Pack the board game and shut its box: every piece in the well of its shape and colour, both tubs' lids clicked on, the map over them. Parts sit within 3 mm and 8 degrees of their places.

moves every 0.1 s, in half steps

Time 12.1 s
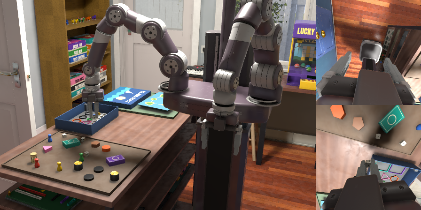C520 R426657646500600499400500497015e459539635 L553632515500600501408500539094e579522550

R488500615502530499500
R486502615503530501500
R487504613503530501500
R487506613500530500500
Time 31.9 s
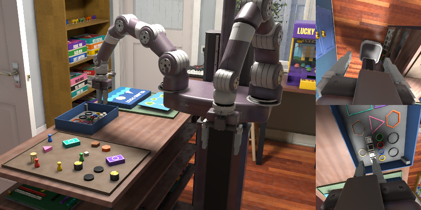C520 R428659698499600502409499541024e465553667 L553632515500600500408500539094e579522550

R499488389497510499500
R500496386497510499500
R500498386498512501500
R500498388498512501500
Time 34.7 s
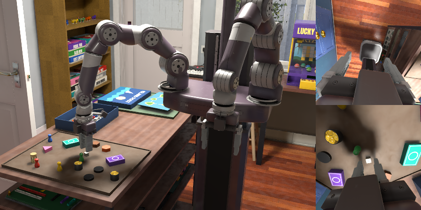C520 R426674592500600501430499572032e453552600 L553632515500600501408500539094e579522550

R503528501
R503520501
R503510501
R503506501
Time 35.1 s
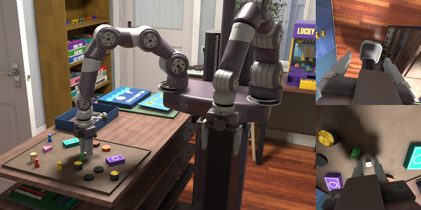C520 R426678592500600501430499572032e451556599 L553632515500600501408500539094e579522550

hold
hold
hold
R503496501500500500468
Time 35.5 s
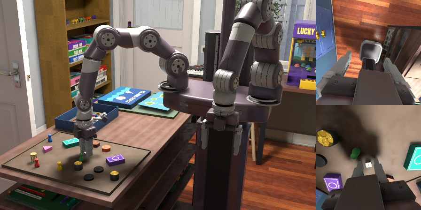C520 R426678592499600501430499572031e451556599 L553632515500600501408500539094e579522550

hold
hold
hold
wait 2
R503472501
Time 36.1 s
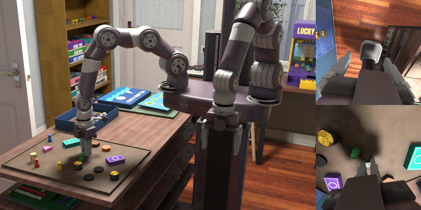C520 R426678592500600501430499572015e451556599 L553632515500600501408500539094e579522550

R501444504
R502416516498498501500
R501406536500496500500
R500420569500492500500
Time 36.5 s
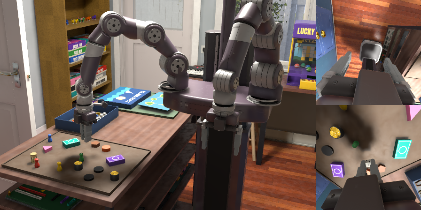C520 R426661597498600500429499570015e457543603 L553632515500600501408500539094e579522550

R500448597502490499500
R498474613501488497500
R498488619502486499500
R499496621502486499500
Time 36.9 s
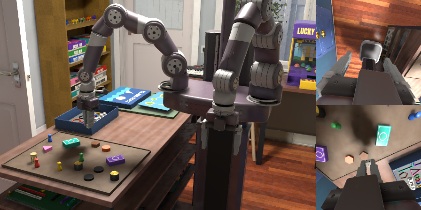C520 R425656620499600500423500563015e458538618 L553632515500600501408500539094e579522550

R501500620502486499500
R499500621503486501500
R499500621503486501500
R499500621502486499500
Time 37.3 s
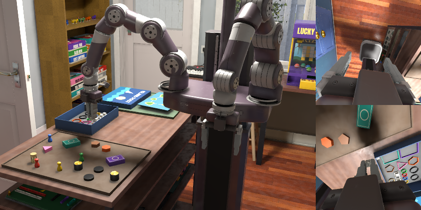C520 R424656644499600500417500555015e459539634 L553632515500600501408500539094e579522550

R497500622502486499500
R497500622501486502500
R499500621501486502500
R499502621503486501500
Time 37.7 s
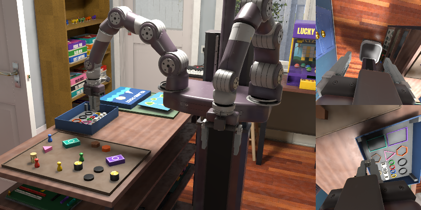C520 R423657669499600500412500547015e460542648 L553632515500600501408500539094e579522550

R499504621503486501500
R498512619503486501500
R498522613502488499500
R499534589502490499500
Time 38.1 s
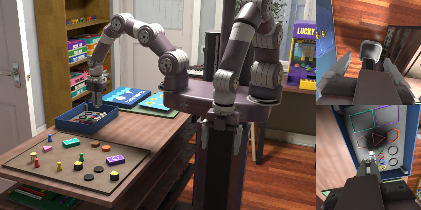C520 R423660692500600500408500539015e461551662 L553632515500600501408500539094e579522550

R499540556503494501500
R500526526
R503510507
R503500501
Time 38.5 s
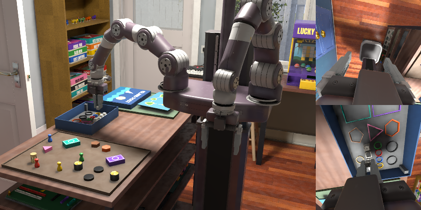C520 R423665697499600501407499537015e461557666 L553632515500600501408500539094e580522550

hold
R502502499
R503516501
R503532501
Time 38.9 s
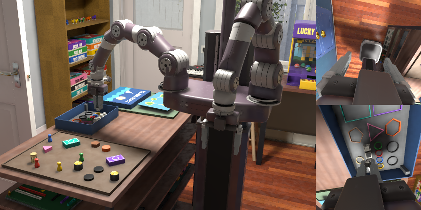C520 R423667698499600501407499537015e460558667 L553632515500600501408500539094e580522550

R503544501
R504546499
R502538499
R502526499
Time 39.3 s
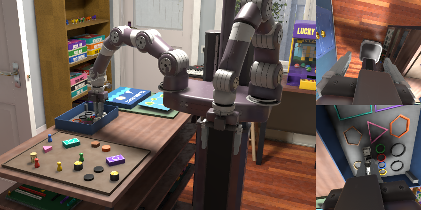C520 R423676698499600501407499537015e459566668 L553632515500600501408500539094e580522550

R502516499
R501510497
R502506499
R502508499500498500510
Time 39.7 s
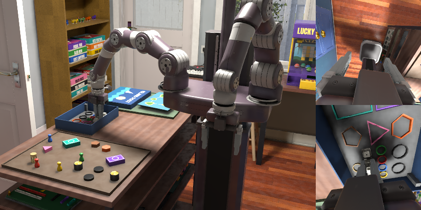C520 R423678698499600501407499537017e458568668 L553632515500600501408500539094e580522550

R502504499500500500509
R502500499500500500500
hold
hold
hold
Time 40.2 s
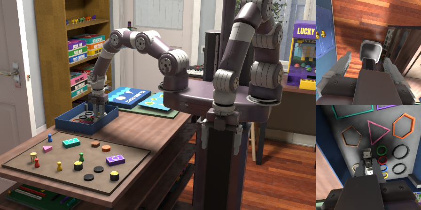C520 R423679698499600501407499536024e458569669 L553632515500600501408500539094e580522550

R500474500
R501450497
R503422490
R504410477500500500530
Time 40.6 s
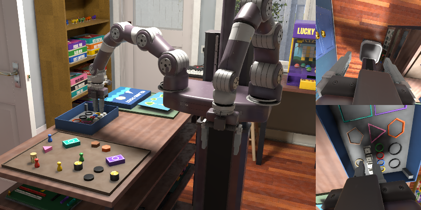C520 R423668696499600501407499536026e460561667 L553632515500600500408500539094e580522550

R507422448
R510448416499502498500
R512474396
R513488392499504498500
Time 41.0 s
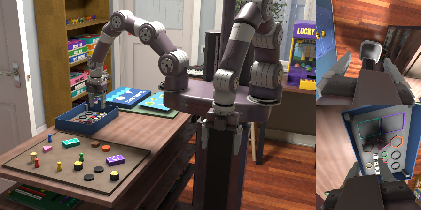C520 R425658679499600502407499538054e461547657 L553632515500600500408500539094e579522550

R515496391
R515498391498502501500
R514500389498502501500
R512500390
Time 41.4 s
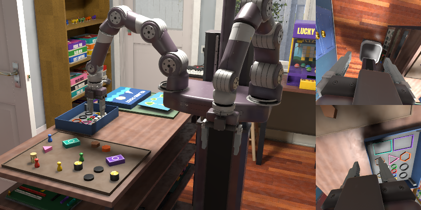C520 R427658657499600502408498539054e460541645 L553632515500600500408500539094e579522550

R513502392497502499500
R515502391497504499500
R515504391
R513508392498502501500
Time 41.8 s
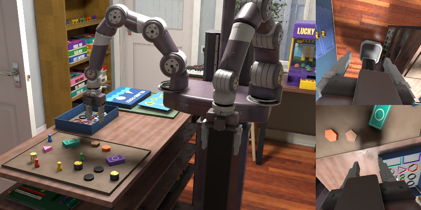C520 R429659635499600501409499541054e459539631 L553632515500600500408500539094e579522550

R513518393498502501500
R512528400
R512538426497502499500
R507540458e473530470 Le501500502
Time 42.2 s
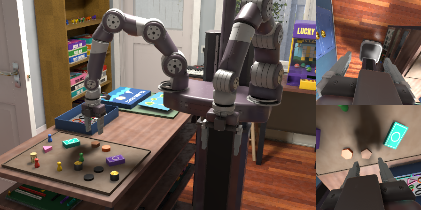C520 R431666617499600501409499543054e457542618 L553632515500600501408500539094e579522550

R504526483
R502510495
hold
hold
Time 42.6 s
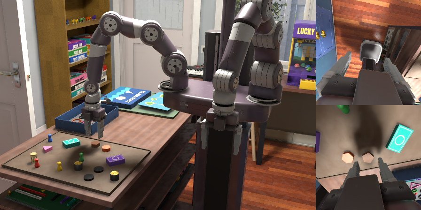C520 R431668615499600500410499543054e454545617 L553632515500600501408500539094e580522550

R504510500
R503526501
R501534502
R501534502
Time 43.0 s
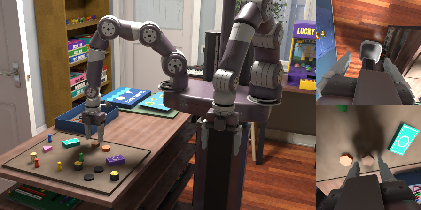C520 R431674616500600500410500543054e452549616 L553632515500600501408500539094e580522550

R503526501
R504518500
R504510500
R503506501
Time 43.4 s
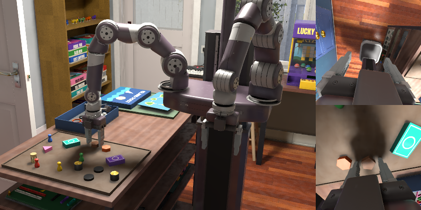C520 R431678615499600500409499543054e450553616 L553632515500600501408500539094e580522550

hold
hold
R502498499501500502460
R502498499500500500460
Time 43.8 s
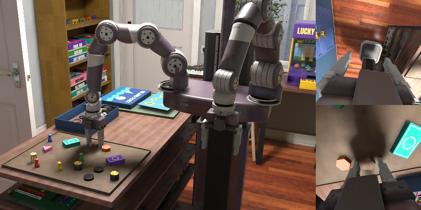C520 R431678615499600501409499542038e450554616 L553632515500600501408500539094e580522550

R503496501500500500460
R503496501500500500490
R503498501500500500490
R503498501500500500490
hold
